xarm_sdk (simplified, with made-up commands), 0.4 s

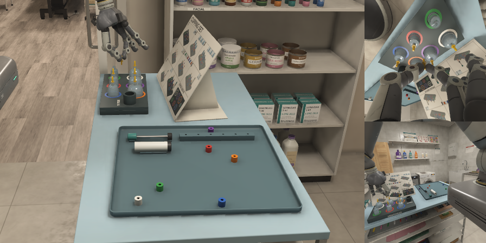R 450 480 154, 27 -16 -95, 70 71 8, 1, tips 0 -14 175, 30 97 176, 0 10 178, -30 103 173. Base. Camera 546 -1118 703, 8 88 -46, 100 -7 3
arm.set_servo_cartesian([449.5, 479.8, 154.1, 175.0, 17.6, 134.1])
arm.set_gripper_position(4)
arm.move_thumb(0.0, -14.3, 175.1)
arm.move_index(30.3, 97.5, 175.6)
arm.move_middle(0.0, 9.7, 177.9)
arm.move_ring(-30.3, 103.2, 173.3)
base.move(0.0, 0.0, 0.0)

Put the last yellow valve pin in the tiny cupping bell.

arm.set_servo_cartesian([416.9, 549.5, 130.3, 174.8, 17.3, 134.1])
arm.set_gripper_position(0)
arm.move_thumb(0.0, -8.1, 172.3)
arm.move_index(30.3, 97.1, 175.7)
arm.move_middle(0.0, -2.0, 172.6)
arm.move_ring(-30.3, 108.1, 169.9)
base.move(0.1, 0.1, 0.0)
